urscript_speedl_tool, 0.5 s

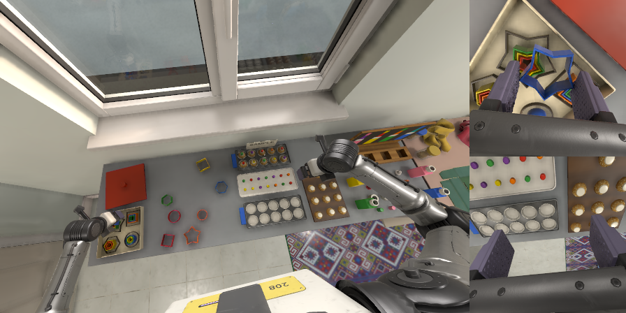R 301 603 169, 0 100 0, 98 0 20, 94. L -542 775 -5, -16 97 17, 74 0 67, 64. Head -12 69. Camera 839, 0 93 36, 100 0 0

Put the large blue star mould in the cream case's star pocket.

speedl(in_tool([0.000, 0.000, 0.000, 0.00, 0.00, 0.00]), a=5) # right
rq_move(0) # right
speedl(in_tool([-0.008, -0.039, 0.004, 0.03, 0.01, -0.13]), a=5) # left
rq_move(87) # left
set_head([0.00, 0.00])
